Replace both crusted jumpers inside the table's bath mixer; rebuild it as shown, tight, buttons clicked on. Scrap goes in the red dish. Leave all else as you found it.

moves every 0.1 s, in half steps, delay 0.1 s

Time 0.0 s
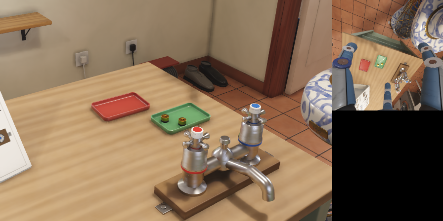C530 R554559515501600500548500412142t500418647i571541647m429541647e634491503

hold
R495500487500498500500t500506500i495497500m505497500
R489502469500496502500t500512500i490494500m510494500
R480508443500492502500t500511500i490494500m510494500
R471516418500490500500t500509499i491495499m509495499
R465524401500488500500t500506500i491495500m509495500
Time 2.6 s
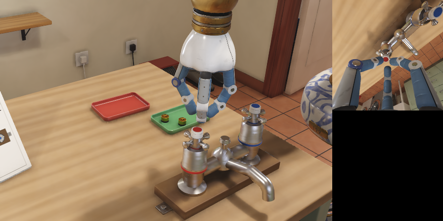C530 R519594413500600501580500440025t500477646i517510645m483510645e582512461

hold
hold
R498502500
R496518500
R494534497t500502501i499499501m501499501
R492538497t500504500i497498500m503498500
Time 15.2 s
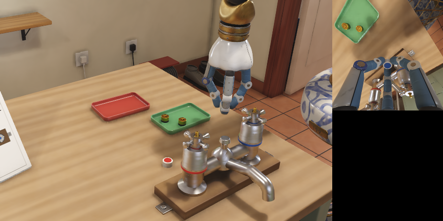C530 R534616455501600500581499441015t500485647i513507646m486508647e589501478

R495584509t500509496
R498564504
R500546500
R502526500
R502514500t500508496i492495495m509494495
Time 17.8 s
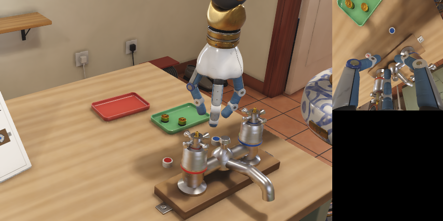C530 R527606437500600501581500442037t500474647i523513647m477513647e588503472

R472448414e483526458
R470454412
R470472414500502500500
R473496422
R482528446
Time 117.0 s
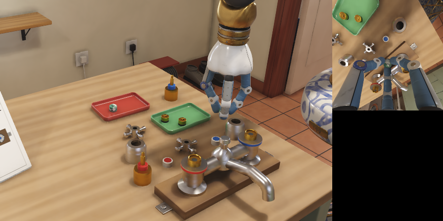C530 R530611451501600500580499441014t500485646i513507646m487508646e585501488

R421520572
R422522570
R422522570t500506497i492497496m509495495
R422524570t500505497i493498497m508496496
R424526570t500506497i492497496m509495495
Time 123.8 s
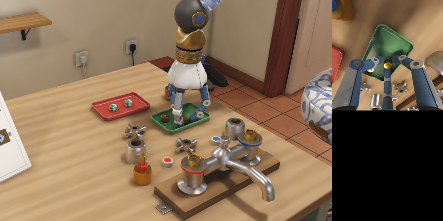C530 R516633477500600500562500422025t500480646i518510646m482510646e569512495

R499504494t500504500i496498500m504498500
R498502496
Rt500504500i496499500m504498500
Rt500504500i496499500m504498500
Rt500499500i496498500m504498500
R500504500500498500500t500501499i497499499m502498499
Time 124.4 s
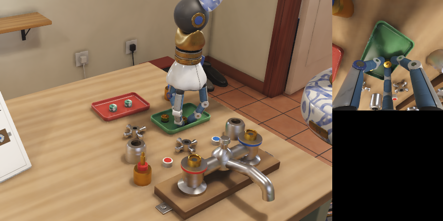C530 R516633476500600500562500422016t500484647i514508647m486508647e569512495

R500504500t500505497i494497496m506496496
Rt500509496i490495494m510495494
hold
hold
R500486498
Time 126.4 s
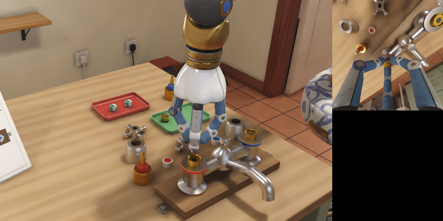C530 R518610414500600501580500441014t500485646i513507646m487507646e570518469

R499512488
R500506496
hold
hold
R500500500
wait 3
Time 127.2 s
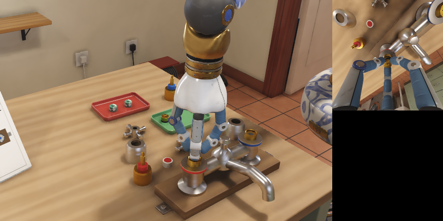C530 R518611412500600500581500441014t500485646i513507646m487507646e570519467

Ri491494495m509494495
R500502500
R500504500
R500508502
R500510502
R500512500
R500508500
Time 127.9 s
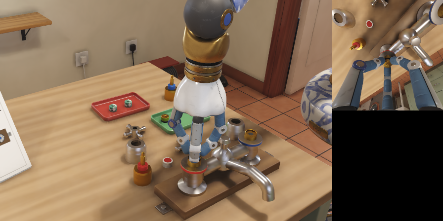C530 R517613412500600500581500441014t500485646i513507646m487507646e569519467

R500504500
hold
hold
R500502500500498500500t500504499i495497498m504497498
R500500500t500501500i499500500m501500500
Rt500499500i501501500m499501500
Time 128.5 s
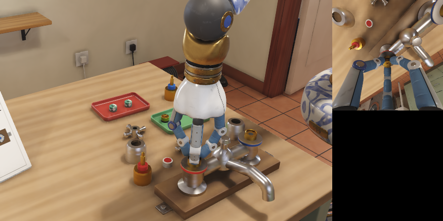C530 R517614412500600500581500441015t500484646i514507646m487507646e569520467

R500496502t500499500i502501500m499501500
R500478502500498500500t500498499m498501499
R499460506i502501500
R494458534500496500500t500498500m498501500
R488466567500494500500i502502500m498501501
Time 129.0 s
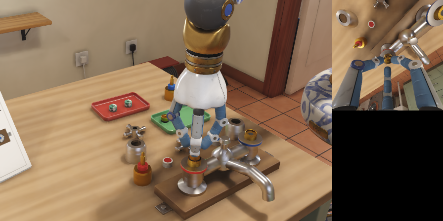C530 R517608415500600500582500443020t500482646i516508646m485509645e571517470

R481484594500490500500t500498500m498501501
R480500606500486500500t500498500m498501501
R477516610502484500500i501501501
R477522612502484500500t500499501
R477528610500484500500
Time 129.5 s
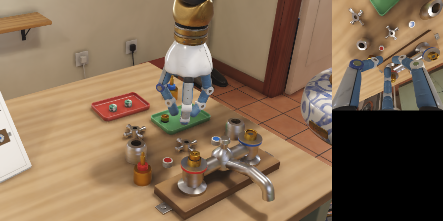C530 R512608442500600500588500453025t500479646i518510647m483510646e572511485

R480532608500486500500
R480538604502486500500
R480544602502484500500
R483550593502484500500
R485550581500486500500
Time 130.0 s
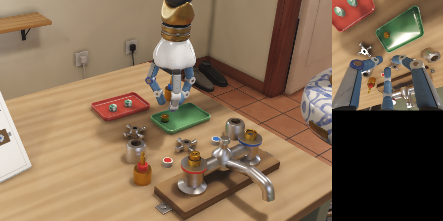C530 R506619469500600500594500466026t500479647i518510647m482510646e569512497

R490546555500488500500
R494540534500492500500
R496524514
hold
R500500500
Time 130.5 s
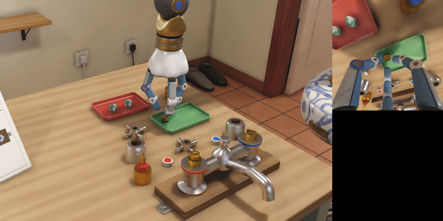C530 R505627477500600499596500472026t500479647i518510647m482510646e565516501

hold
hold
R502512502502490500500
R502522502502484500500
R502524502500488500500
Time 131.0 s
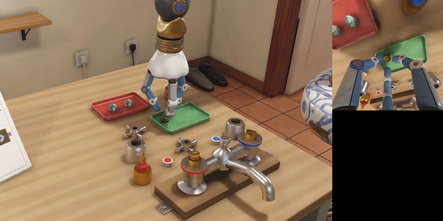C530 R505629477500600500597500478026t500479647i518510647m482510646e565517502

R502518500
R504510498
R506506499
R508504499
R506504499
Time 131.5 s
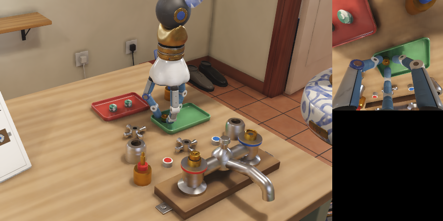C530 R506632477500600500598500479026t500479647i518510647m482510646e564517502

R504504498
R500506500
R496506502
R494506503t500503500i497499500m502499501
R494504501t500506500i495497500m504498500
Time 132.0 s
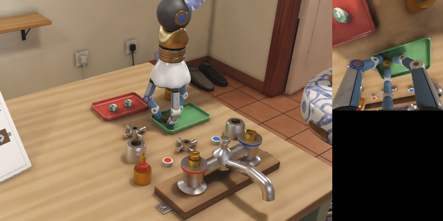C530 R506633477500600500598500479025t500480647i517511647m483510647e563518502

R494502501
R496504500500498500500t500506500i496497500m505497500
Rt500506500m504497500
Rt500503498i497497498m503498498
R500504500500498500500t500505496i492495495m507495495
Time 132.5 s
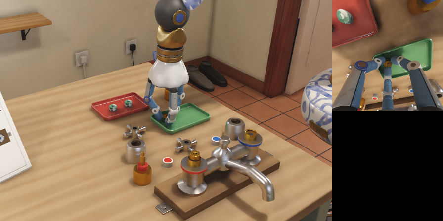C530 R505633477500600500598500480015t500486648i514509647m486509647e563518502

Rt500508495i488492493m511493493
Ri489493494
Ri490494495
Rm510495495
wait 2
R502486500
R506470497
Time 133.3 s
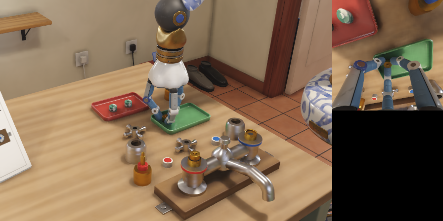C530 R505633477500600500598500481014t500486646i513508646m487508646e563518502

R525458479500504500500
R543454457500510500500e539460472
R557454440500516500500e546456463
R564456435500520498500e548458465
R566458433500520498500e550462467
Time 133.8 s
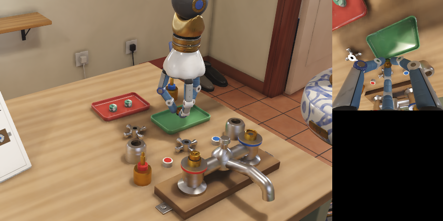C530 R517622466499600500596501471014t500486646i513508646m487508646e574508495

R568460433498522498500
R568462431498522498500
R568464431500522498500
R570468430500522498500
R570470430498522498500
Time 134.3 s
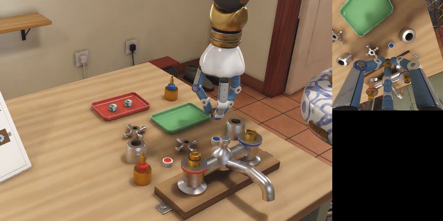C530 R534612448499600500588501452014t500486646i513508646m487508646e587500488

R564478437498520498500
R554488446500518498500
R537502462500512500500
R519512478
R507512493
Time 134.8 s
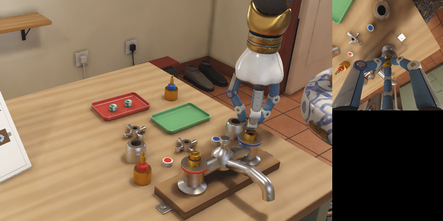C530 R546610436499600500581501441014t500486646i513508646m487508646e592498483

hold
hold
R500500500
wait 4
R500502500500502498500
R500504500
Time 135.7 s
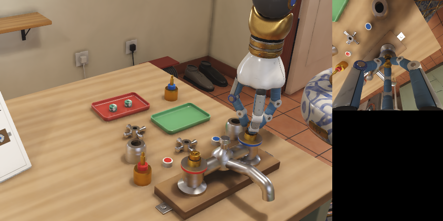C530 R547611436500600500581500441014t500486646i513508646m487508646e591499483

R500508500500500500500
R500510500
R500510500
R500508500
hold
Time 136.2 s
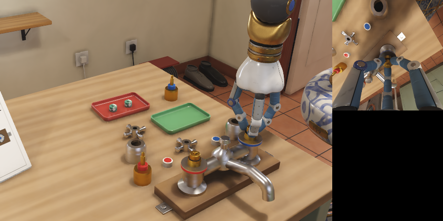C530 R547613436500600500581500441014t500486646i513508646m487508646e590499482

hold
Rt500504499i495497498m505497498
R500500502t500501500i499500500m501500500
R500500502500498500500t500499500i501501500m499501500
R500496500t500499500i501501500m499501500
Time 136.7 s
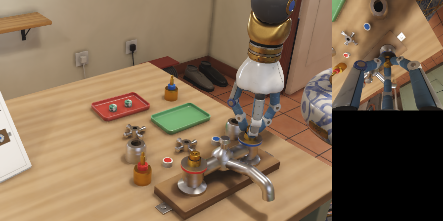C530 R547613436500600500581500442016t500484647i514509647m486508646e590499482

R500480500t500498499i502501499m498501499
R496462500t500501499i499499499m501499499
R473454493t500495500i504502500m496502500
R444458484t500489501i509505501m491505501
R414476476t500484501i513507501m487508501
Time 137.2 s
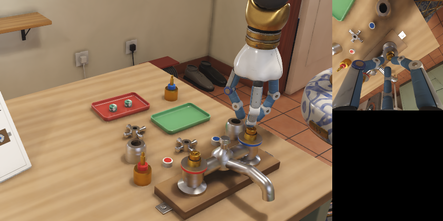C530 R541605435500600500581500442026t500479647i518511646m482511646e590499483

R400496475i511506500
R394510474
R395518472m497501500
R395524472
R396526474500502502500
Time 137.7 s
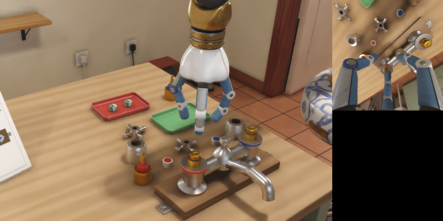C530 R514607427501600500581499442050t500467647i528517646m472516647e571514477

R402528475
R412530476
R434530482
R457524489
R479514494
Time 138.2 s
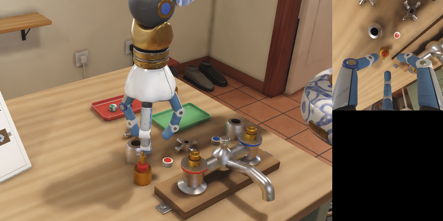C530 R495614422501600501581499441050t500467647i528517646m472516647e558532469

R492506497
hold
hold
hold
R500514500
R498530500498502500500
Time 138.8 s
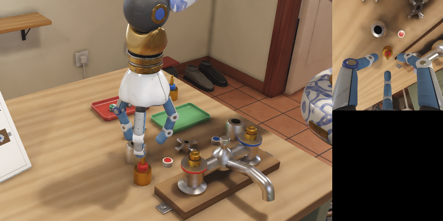C530 R494615422500600500581500441050t500467647i528517646m472516647e558534469

R498552500
R498562500500502500500
R500562500
R500554500t500504499i498499500m503499500
R500538502t500506499i496498500m504498500
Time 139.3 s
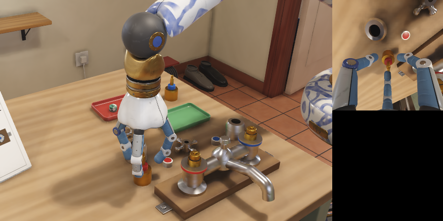C530 R494629422501600500580499440050t500467647i528517646m472516647e555540468

R500522500t500506500m504498500
R500510500t500505500i496498500m504497500
Rt500504500i496498500m504497500
R500498502500498502500t500505500i497498500m504497500
Rt500505500i497498500m505498500
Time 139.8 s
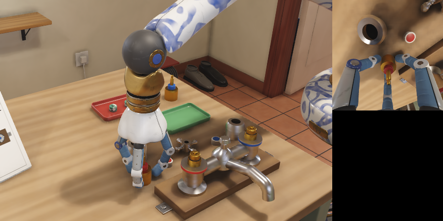C530 R494633422500600500580500440035t500475646i523514646m477513647e554541467

R500500500500498500500t500505500i496497500m505498500
R500500500t500501500i500499500m502499499
R500500500500498500500t500508496i490494495m511493494
Rt500516492i480488489m520488488
Rt500518491i477487487m523486487
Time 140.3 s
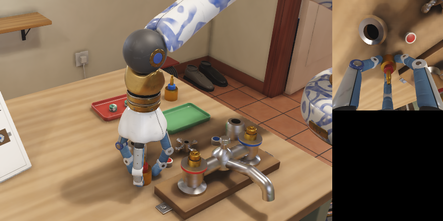C530 R493633422500600500581500442030t500479646i522512646m480512646e554541467

Rt500514493i482490491m518489490
Ri482490491
Rm518489491
hold
hold
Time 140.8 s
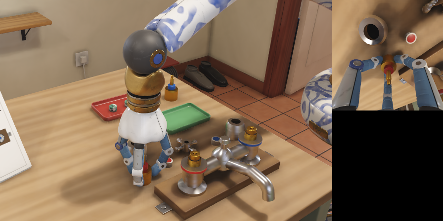C530 R493633422500600500581500442029t500479646i521512646m480511646e554541468

R502498500
hold
R500496500
hold
R500498500
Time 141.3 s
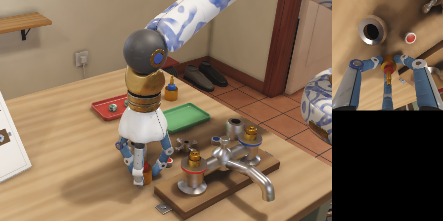C530 R494633422500600500581500442029t500479646i521512646m480511646e554540468

hold
R500490500
R500472500
R506450499500484500500
R515430496500458500500
R527420491500430500500t500516493i479489489m521487489
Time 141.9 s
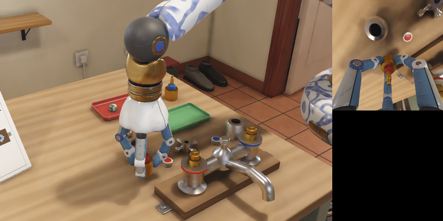C530 R495624422500600500588500453029t500480646i521512646m480511646e556536469

R540418482500406500500t500518491i477487487m523486486
R555426478502394500500t500520490i474486485m525485484
R567434473502390500500
R572448470500390498500
R568468471500396498500
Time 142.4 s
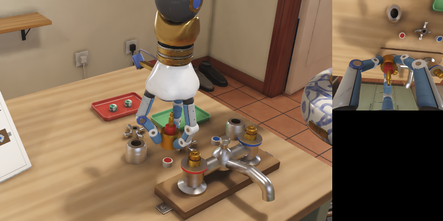C530 R509606416499600500591501542028t500480646i520513646m480511646e563523474

R555490478500414500500
R534508486500446500500e497500512
R515516494500474498500e487512511
Re487512509
R502502500
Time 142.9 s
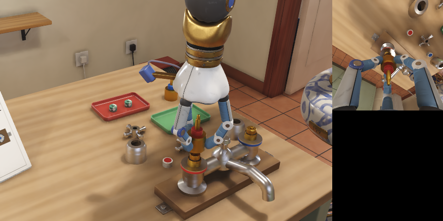C530 R517607412500600500563500578028t500480646i520513646m480511646e563522476

R502500500500500500500
hold
hold
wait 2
R498500498i476485485
R498502498
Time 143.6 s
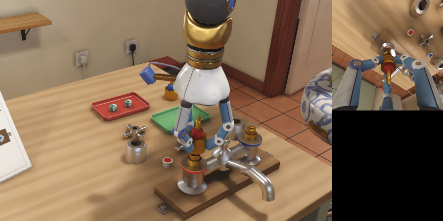C530 R517607412500600500563500578028t500480646i520512646m480511646e562523476

R500506498
R502510500
R500510500
R500510500
R500508500
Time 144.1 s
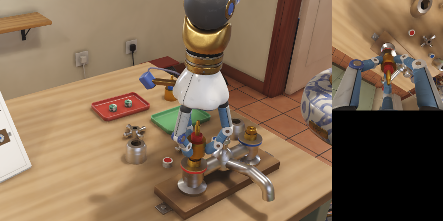C530 R517610412500600500563500578028t500480646i521512646m480511646e562524476

R500508500
R500508500
R500510500
R500510500
R500508500
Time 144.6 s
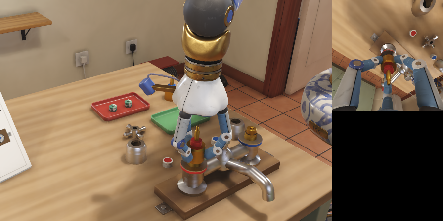C530 R517612412500600500563500578028t500480646i521512646m480511646e561525476

hold
hold
hold
R500500502500502500500t500518491i477487487m523487487
R500502502500506500500t500517492i479488488m521488488
R500500500500518500500t500516493i480489490m520489490
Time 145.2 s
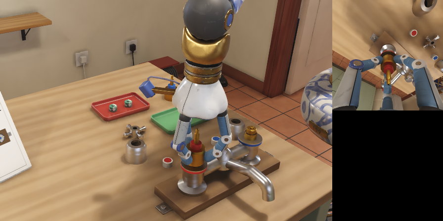C530 R517613412500600500565500576029t500480646i521512646m480511646e561525476

R500500500500532500500t500515493i481489490m519489490
R500500500500556500500t500514494i481490491m518489491
R500500502500576500500i482490491
R500500502500594500500m517489491
R502500500500606500500
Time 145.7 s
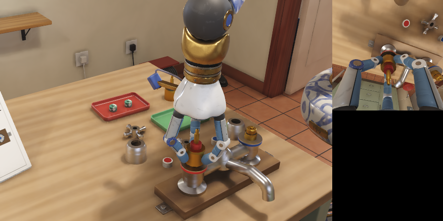C530 R517613412500600500595500531029t500479646i521512646m480511646e564523473

R502500500500612500500t500514494i482491491
R502500500500614498500m517490492
R502500500498614498500
R502500500500614500500t500514494i483492492
R502500500500612500500
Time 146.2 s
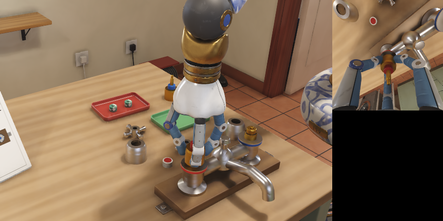C530 R517613412500600500576500435029t500479646i521512646m480511646e568520468

R502500498500612498500
R500500498498612498500
R500500498500612500500
R500500498500614500500
R500500498500612500500
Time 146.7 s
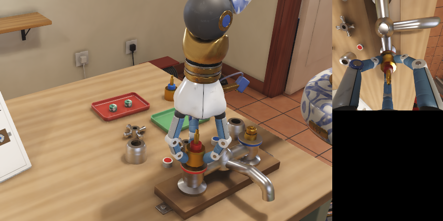C530 R517613413500600500485500401029t500479646i521511646m481511646e573518463

R500500498498612500500
R500500498498612500500
R498500498498614500500
R498500498500614500500
R498500498500612500500m515490492
